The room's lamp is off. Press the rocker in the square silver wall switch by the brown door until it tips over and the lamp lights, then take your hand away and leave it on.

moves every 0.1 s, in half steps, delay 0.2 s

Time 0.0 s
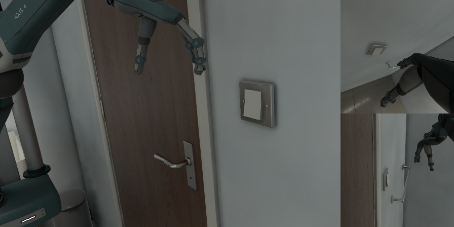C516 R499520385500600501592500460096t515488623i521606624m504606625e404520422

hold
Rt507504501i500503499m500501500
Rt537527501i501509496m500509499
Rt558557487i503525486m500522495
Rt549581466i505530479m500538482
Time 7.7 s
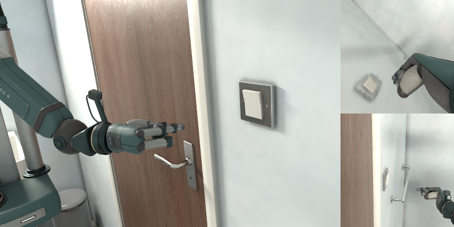C516 R499550389597502523523498403000t521544580i517548625m506544574e376504434

hold
hold
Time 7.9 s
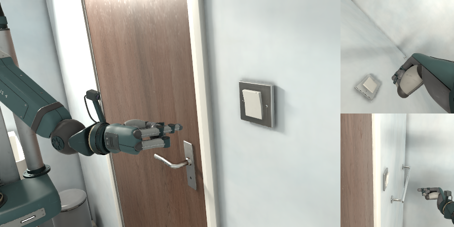C516 R499551389597502523523498403000t521544580i517548625m506544574e375503434

Rt500500508i499509503m500500504
Rt498493527i499525504m499503520
Rt496470541i500544502m498525542
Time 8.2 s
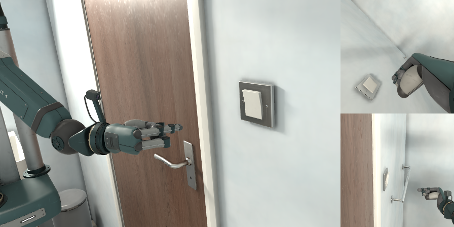C516 R499551389597502523523498403000t521544581i517548625m506544575e375503434

Rt495447533i503541499m498548543
Rt496452515i504531496m499557527
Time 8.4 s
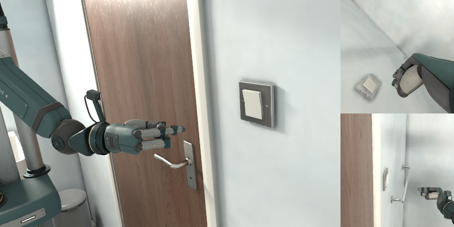C516 R499551389597502523523498403000t520541599i516564628m505544588e375503434

Rt498473501i504517496
Rt499489498m500519501
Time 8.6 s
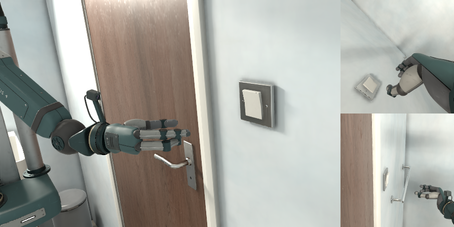C516 R499551389597502523523498403064t516506625i518593627m504577622e375503434

Rt500496499
hold
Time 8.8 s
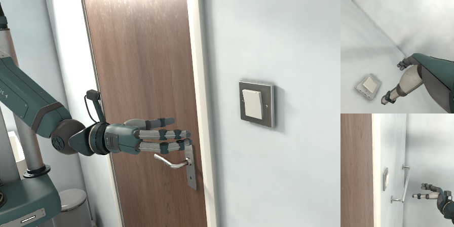C516 R499551389597502523523498403096t515491624i520604625m504602625e375503434

hold
hold
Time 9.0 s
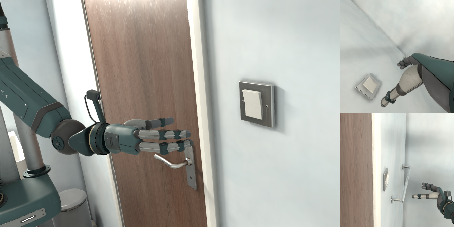C516 R499551389597502523523498403096t515488623i521605624m504606626e375503434

hold
hold
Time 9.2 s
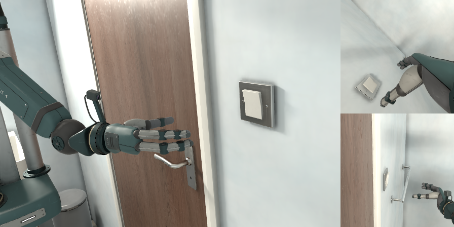C516 R499551389597502523523498403096t515488623i521605624m504606626e375503434

hold
hold
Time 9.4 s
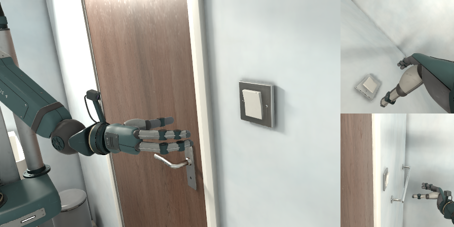C516 R499551389597502523523498403096t515488623i521605624m504606626e375503434

hold
hold
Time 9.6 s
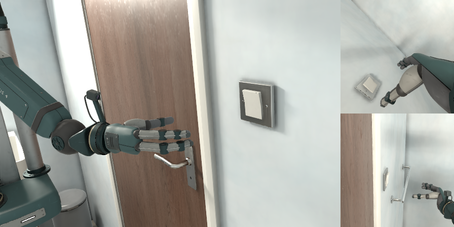C516 R499551389597502523523498403096t515488623i521605624m504606626e375503434

done
